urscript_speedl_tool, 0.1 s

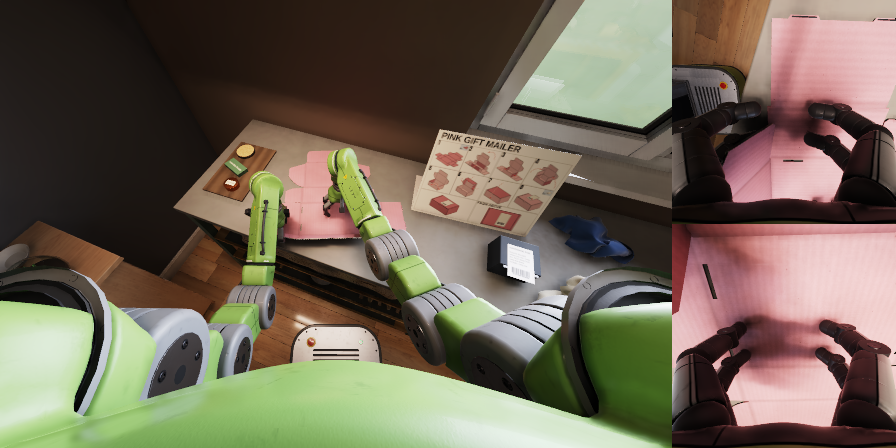R 18 730 485, -1 100 1, -100 -1 -3, 80, tips 18 -49 146, 18 47 146, -18 47 146, -18 -50 146. L -209 731 398, -7 100 1, -2 -2 100, 46, tips 18 31 131, 18 -31 131, -18 -33 131, -18 31 131. Base. Head 0 60. Camera 746, 0 86 50, 100 0 0

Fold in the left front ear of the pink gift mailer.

speedl(in_tool([0.000, 0.000, 0.000, 0.00, 0.00, 0.00]), a=5) # right
rq_move(92) # right
set_thumb([0.000, 0.014, 0.010]) # right
set_index([0.000, 0.000, 0.000]) # right
set_middle([0.000, 0.000, 0.000]) # right
set_ring([0.000, 0.000, 0.000]) # right
speedl(in_tool([-0.057, 0.080, -0.020, 0.04, -0.14, -0.49]), a=5) # left
rq_move(161) # left
set_thumb([0.000, 0.000, 0.000]) # left
set_index([0.000, 0.000, 0.000]) # left
set_middle([0.000, 0.000, 0.000]) # left
set_ring([0.000, 0.000, 0.000]) # left
set_base([0.000, 0.000, 0.00])
set_head([0.00, 0.00])
